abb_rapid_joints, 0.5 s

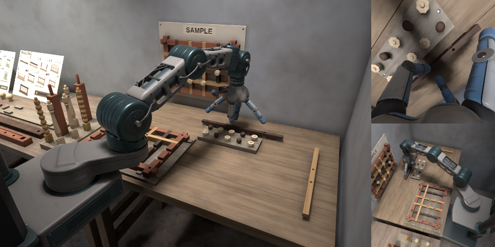R joints 39 -29 62 46 -1 72 -16, 713 -193 861, 0 1 -100, 99 13 0, 22, tips 0 -21 157, 123 0 139, 0 20 157, -123 0 139. Torso joints 571. Base. Camera -240 -612 1410, 71 51 -48, 56 -82 -3
MoveAbsJ [39.0,-29.1,61.7,46.0,-1.0,72.3,-16.1], vmax, fine, tool0;
g_MoveTo 22.1;
Set_thumb [0.0,-20.9,157.4];
Set_index [122.9,0.0,139.0];
Set_middle [0.0,20.2,157.0];
Set_ring [-123.2,0.0,138.5];
Set_torso [571.1];
Set_base [0.0,0.0,0.0];

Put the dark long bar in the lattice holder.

MoveAbsJ [37.2,-24.0,64.9,41.2,-0.3,73.8,-20.1], vmax, fine, tool0;
g_MoveTo 22.3;
Set_thumb [0.0,-20.2,156.8];
Set_index [123.6,0.0,138.4];
Set_middle [0.0,19.8,157.0];
Set_ring [-123.7,0.0,138.0];
